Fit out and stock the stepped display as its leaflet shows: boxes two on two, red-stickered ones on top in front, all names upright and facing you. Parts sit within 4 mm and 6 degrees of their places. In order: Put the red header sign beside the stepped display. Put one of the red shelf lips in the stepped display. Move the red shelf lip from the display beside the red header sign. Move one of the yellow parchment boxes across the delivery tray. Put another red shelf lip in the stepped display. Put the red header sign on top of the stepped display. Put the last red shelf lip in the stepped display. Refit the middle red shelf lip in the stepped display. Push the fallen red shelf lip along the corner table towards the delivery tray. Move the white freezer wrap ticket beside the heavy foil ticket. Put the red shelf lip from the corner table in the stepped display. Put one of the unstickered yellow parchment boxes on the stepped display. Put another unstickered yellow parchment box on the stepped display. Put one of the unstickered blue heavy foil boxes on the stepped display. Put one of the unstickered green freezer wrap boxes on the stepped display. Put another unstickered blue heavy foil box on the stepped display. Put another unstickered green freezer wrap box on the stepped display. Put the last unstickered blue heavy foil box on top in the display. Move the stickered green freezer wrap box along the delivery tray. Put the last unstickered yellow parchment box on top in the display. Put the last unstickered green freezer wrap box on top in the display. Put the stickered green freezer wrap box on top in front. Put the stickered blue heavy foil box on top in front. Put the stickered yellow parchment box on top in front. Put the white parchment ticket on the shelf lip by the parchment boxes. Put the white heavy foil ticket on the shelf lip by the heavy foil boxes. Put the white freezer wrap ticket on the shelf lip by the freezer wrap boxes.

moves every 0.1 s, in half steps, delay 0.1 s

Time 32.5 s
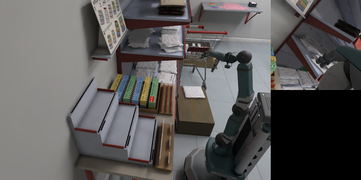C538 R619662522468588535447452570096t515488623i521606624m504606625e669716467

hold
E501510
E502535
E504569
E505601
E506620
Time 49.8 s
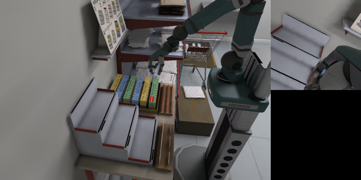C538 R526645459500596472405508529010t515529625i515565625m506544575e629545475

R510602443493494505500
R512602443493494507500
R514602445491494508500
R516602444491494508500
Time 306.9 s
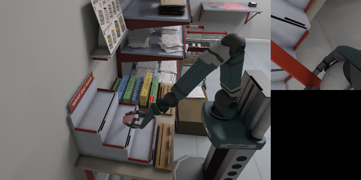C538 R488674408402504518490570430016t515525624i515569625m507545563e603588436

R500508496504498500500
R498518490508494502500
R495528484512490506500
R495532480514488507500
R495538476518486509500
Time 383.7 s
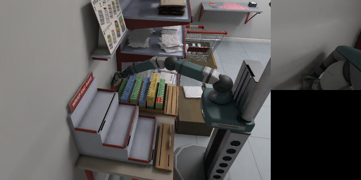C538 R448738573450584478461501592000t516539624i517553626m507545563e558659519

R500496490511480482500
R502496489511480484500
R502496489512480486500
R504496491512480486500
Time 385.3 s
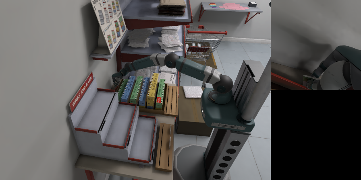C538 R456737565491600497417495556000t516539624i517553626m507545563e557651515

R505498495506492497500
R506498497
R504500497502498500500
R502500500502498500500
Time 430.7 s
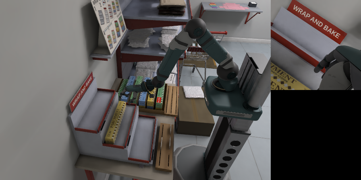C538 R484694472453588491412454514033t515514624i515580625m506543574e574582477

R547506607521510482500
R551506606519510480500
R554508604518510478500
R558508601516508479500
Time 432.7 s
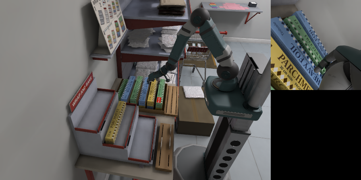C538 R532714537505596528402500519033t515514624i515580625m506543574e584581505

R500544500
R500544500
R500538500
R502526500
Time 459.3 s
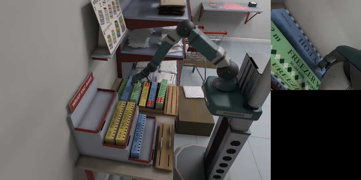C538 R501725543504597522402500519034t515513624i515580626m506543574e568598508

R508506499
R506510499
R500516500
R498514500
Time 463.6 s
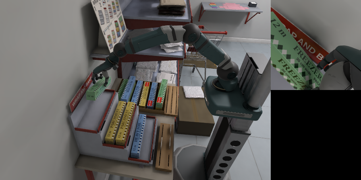C538 R444659459496599484401499515024t516522624i515578625m507545562e563594472

R459514467492506500500
R481514485
hold
hold
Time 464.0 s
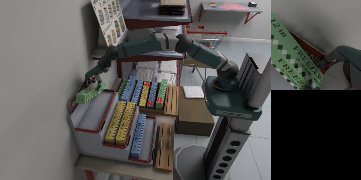C538 R439661455497598481402500518024t516522624i515578625m507545562e558602470

hold
R501518496500500502500
R501538494501498504500
R501550494501498506500
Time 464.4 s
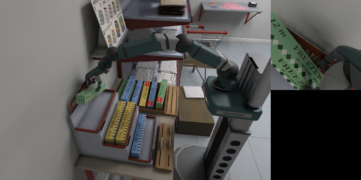C538 R439665454495598481402499517024t516522624i515578625m507545562e558602470

R501550494501498504500
R500548490
R499546482498500500500
R496548480
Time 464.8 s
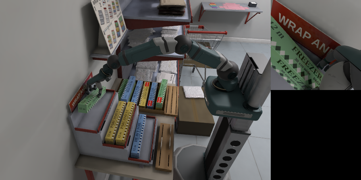C538 R439675452494598480401497516024t515522624i515578625m507545562e557604469

R496550480498500500500
R495552485
R496538489
R499518496
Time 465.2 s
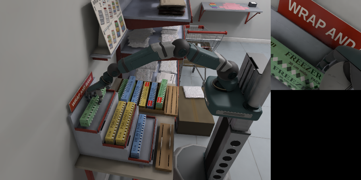C538 R438684449493598479401497516025t515521624i515577625m507545562e555608468

R498508498500500498500
hold
hold
R500502498t501510498i501491499
R502502498t500503500i500497500
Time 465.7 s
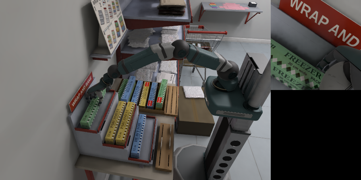C538 R438685449494598479401497516025t515521624i515577625m507545562e554608468

Rt500499500i500501500
R502500498t500497500i500503500
R504492499498500509500t500497500
R507484503497500519500
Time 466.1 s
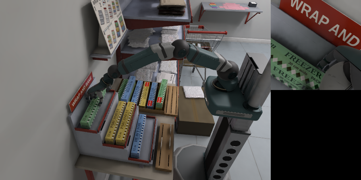C538 R439685448492597479401495516029t515519624i515581625m507545562e555607468

R509482506496500531500t500497500m500500501
R511486506496500542500t500497500i500498500m500499504
R513490506496500545500m500499504
R513492506499498547500t500498500m500499505
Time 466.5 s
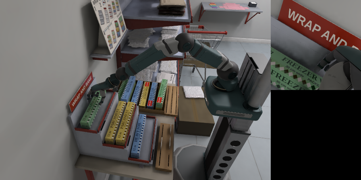C538 R440681449466591477406469517031t515516624i515580625m507544566e560598468

R513492506502498544500m500500506
R511494504501498538500m500500506
R496498503501500524500
R482502503502500510500m500500503
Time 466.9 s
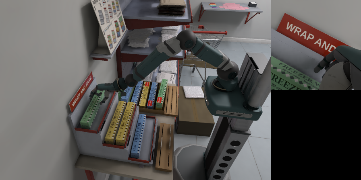C538 R441679451444579477417446515032t515515624i515579625m507543572e561597469

R482500503i500501500
R492500501
R499498496
R502500489498498500500
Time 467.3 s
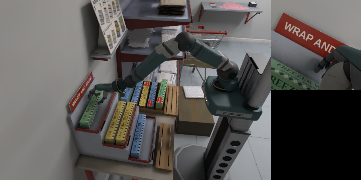C538 R438679451443579477418445515032t515514624i515580625m507543574e560599469

R499502476496498501500
R496502468494498501500
R490500478496498501500
R486500492
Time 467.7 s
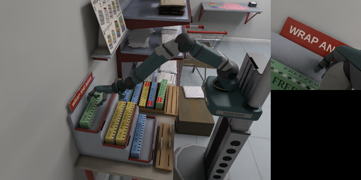C538 R438680446443578474418445515032t515514624i515580625m507543574e559600467

R488500500
R492500501
hold
hold
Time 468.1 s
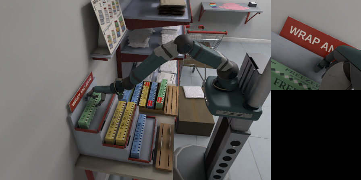C538 R436680446443578474418445515033t515514624i515580625m507543574e558601467

Rt500500501
hold
R502496502t500498500i500502500
R509478502t500497500
R518460511502500498500t500498500
R534452538509502496500
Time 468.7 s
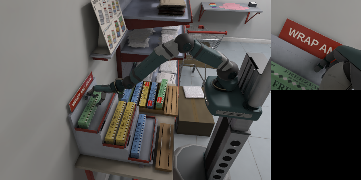C538 R437676446444578475418446515036t515512625i515582625m507543574e561598467

R544460569515504493500
R546478591519506490500
R543496600522506488500
R542508604522506488500
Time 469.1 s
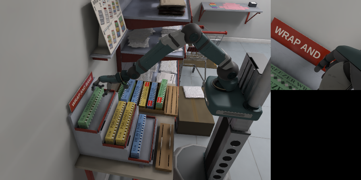C538 R447671463447584487415449511036t515511625i515582625m507543574e568588473

R540514604522506486500
R542520606519508484500
R544524604519508484500
R544528602517506483500
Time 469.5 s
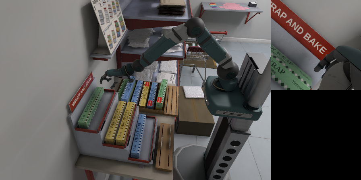C538 R456675485456590502411456509036t515511625i515582625m507543574e572584480

R544530602517506481500
R544534602514508479500
R541538600512508479500
R541544600510508478500
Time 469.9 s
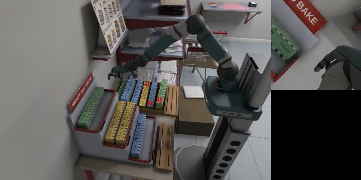C538 R465682506469594513406468509036t515511625i515582625m507543574e574583487

R541546598508508478500
R541550598506510477500
R542552596504510477500
R542556594501508475500
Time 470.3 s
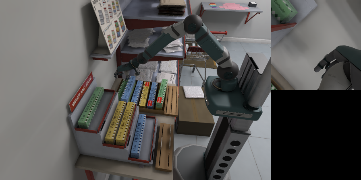C538 R474692525486597518403483514036t515511625i515582625m507543574e572586495

R541562588500508478500
R537570578500508480500
R531576565499506484500
R520568543500504490500
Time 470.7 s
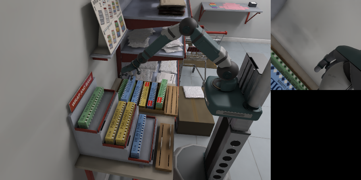C538 R482707541501598518402498519036t515511625i515582625m507543574e569594503

R512554520499502494500
R505530507
hold
hold
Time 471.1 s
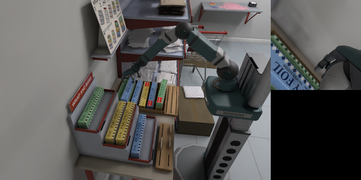C538 R484714543504598518402500520036t515511625i515582625m507543574e566599506

hold
R500518500
R498538500
R498552502
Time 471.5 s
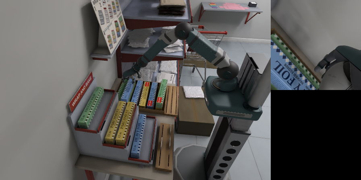C538 R484718543504598518402500520036t515511625i515582625m507543574e565601507

R498552502
R500544500
R500534500
R500518500
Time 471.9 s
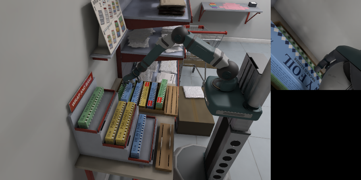C538 R483727544504598518402500520036t515511625i515582625m507543574e562607508

hold
hold
Rt500505500i500495500
hold
Rt500505500i500495500
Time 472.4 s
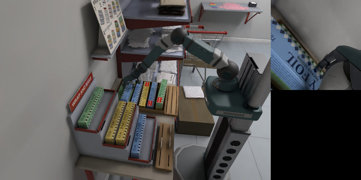C538 R483728544504598518402500520033t515514625i515579625m507543574e562608508

Rt500504500i500495500
Rt500499500i500495500
Rt500500499i500499500
Rt501506499i501495499m500500499
Rt501512498i501490498m500500497
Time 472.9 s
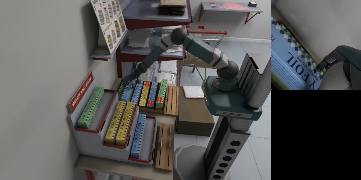C538 R483728544504598518402500520028t515516624i515575625m507543574e562608508

R500496500t501514498i501488498
R500478500m500500497
R502456500t501514498i502487498m500500497
R512432498m500500497
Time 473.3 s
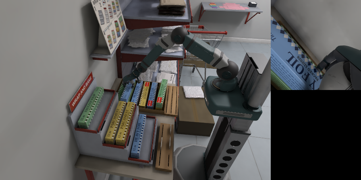C538 R483724544504598518402500520026t515518624i515574625m507543570e563605508

R528418495502500500500m500500497
R555426492504498499500
R581448487504498499500i501486497m500500497
R596470482506498497500
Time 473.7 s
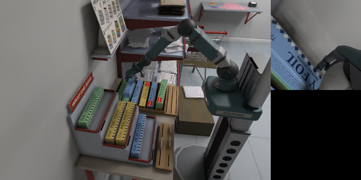C538 R494710542503598520402499519026t515518624i516574625m507543567e572591504

R600488481506498497500m500500497
R596508482506498497500
R584526482504498497500
R555540488m500501499
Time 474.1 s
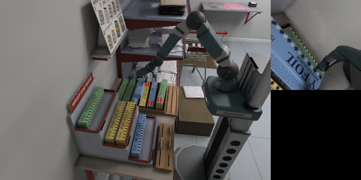C538 R513711538504597524402500518026t515518624i515574625m507543564e580583503

R526542497502500498500
R508528500
hold
hold
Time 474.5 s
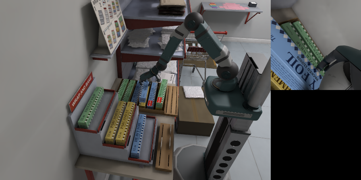C538 R516716537505597524402500517026t515518624i515574625m507544563e578586504

hold
R498516500
R496534501
R496542499500500500500
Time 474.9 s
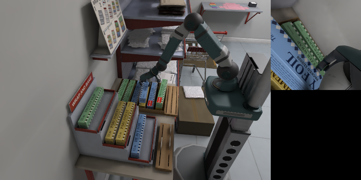C538 R516720537505597524402501517026t515518624i515574625m507544563e575588505

R498540498
R500534502
R501526504
R500514502
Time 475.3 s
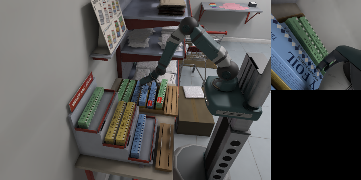C538 R516727538505597524402501518026t515518624i515574625m507544563e571593508

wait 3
R500500502t500510499i501490499
Rt500503500i500497500
Rt500499500i500501500
Rt500497500i500503500
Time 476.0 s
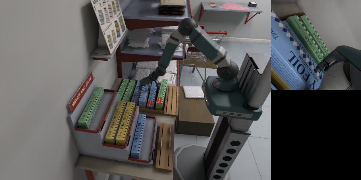C538 R516728538505597524402500518028t515516625i515575626m507544563e571594508

Rt500495500i500505500
Rt500495500i500506500m500499505
Rt500498500i500504500m500500506
Rm500500506
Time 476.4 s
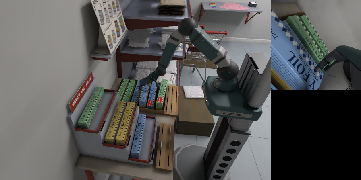C538 R516728538505597524402501518036t515511625i515581626m507544567e571594508

Rt500501500m500500506
Rm500500505
hold
hold
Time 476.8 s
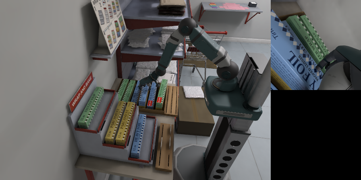C538 R516728538505597524402501518035t515512624i515581626m507544573e571594508

R500480498498502498500t500499500i500501500
R498464498492508500500
R495464497479522498500
R493474493469534496500
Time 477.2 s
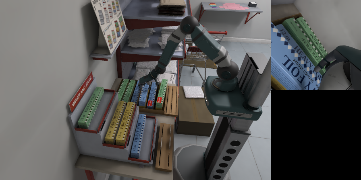C538 R516723537507598517403503525036t515512624i515582625m507544574e574590507

R491482494464542494500
R490486492464544493500
R492488491466546492500
R492490491468546492500
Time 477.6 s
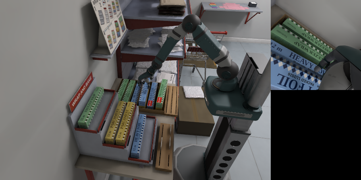C538 R514720534513599489416517551036t515512624i515582625m507544574e575589506

R493492493470548491500
R493492495471548489500
R495492495473548489500
R497492496475550486500
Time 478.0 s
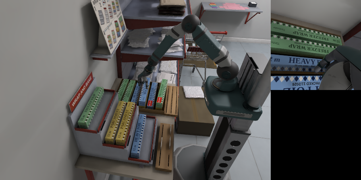C538 R512718532512593465439535571036t515512624i515582625m507544574e574590506

R499494496477550486500
R497494496479550486500
R498494498481552485500
R500494498483552483500
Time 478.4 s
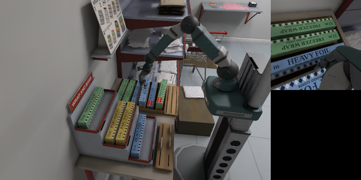C538 R512716530504585448472551581036t515512624i515582625m507544574e573591507

R502494500485552483500
R502494500486552482500
R502494502488552480500
R502496502490552478500
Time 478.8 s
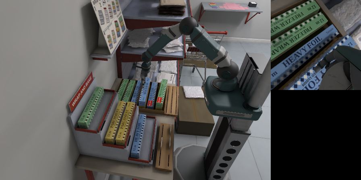C538 R512715530494580440511561579036t515512624i515582625m507544574e571594508

R504496501492552477500
R505494503494552477500
R505494503496552476500
R505496505498552476500
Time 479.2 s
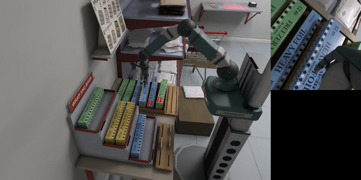C538 R512713531484579440548559565036t515512624i515582625m507544574e569597509

R505496505499550474500
R505496507501550473500
R505496507503550473500
R506496509505548471500
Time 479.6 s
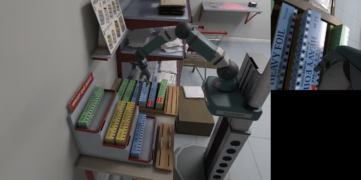C538 R513713533478583448578546541036t515512624i515582625m507544574e567601511

R506496509507548470500
R506498509508548468500
R506498509510546468500
R506498511512544467500
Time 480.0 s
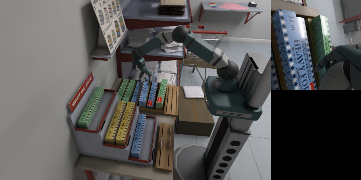C538 R515712535482590461596525513036t515512624i515582625m507544574e563609512

R506500511513542469500
R506504511513538469500
R504510509512530475500
R501514506509522482500
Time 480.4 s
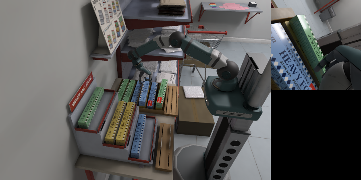C538 R516713538493596473599504487036t515512624i515582625m507544574e560618514

R501510504504512491500
R502504500501504496500
hold
hold
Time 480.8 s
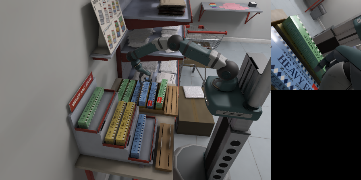C538 R517714538496597475598500482036t515512624i515582625m507544574e559621515

R500518500
R500538500
R500550500
R500552500
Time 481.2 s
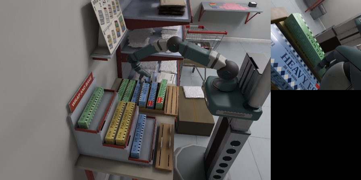C538 R517721538496597475598500482036t515512624i515582625m507544574e558625515

R500544500
R500532500
R500518500
hold
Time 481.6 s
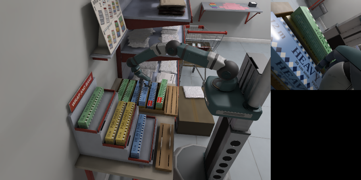C538 R517728538496597475598500482036t515512624i515582625m507544574e557630516

R500500500
hold
Rt500505500i500495500
hold
